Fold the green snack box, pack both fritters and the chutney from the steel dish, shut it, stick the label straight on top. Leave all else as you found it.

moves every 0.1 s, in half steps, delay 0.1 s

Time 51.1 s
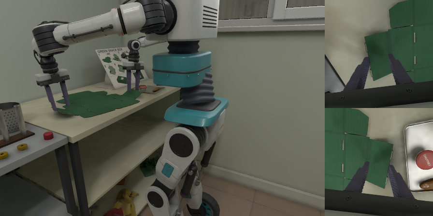C519 R454584567492599492569512572051e525501604 L377585488508599508569488572050e413505421

R500522500488500511500 L502522499512500489500
R491504490 L509504510
R486478486 L513480515
R487458487 L512458514e494476494
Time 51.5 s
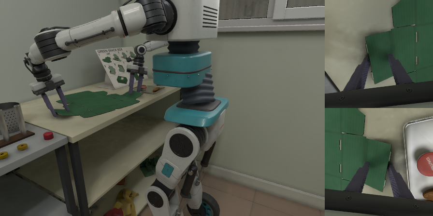C519 R454589568484597482567524570051e532502605 L377589487517597518567476570050e414508420

R483450482507500496500 L518448519496500505500
R479454476512500489500 L523454523488500511500
R476462475514500486500 L523466523483500514500
R479472480516500484500 L519474521484500516500
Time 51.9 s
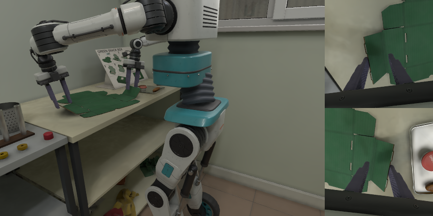C519 R451581564486598486568520571051e525499604 L380580490513598515568480571050e413503420

R487484487512500489500 L513486513490500509500
hold
L501500502500500500500
hold
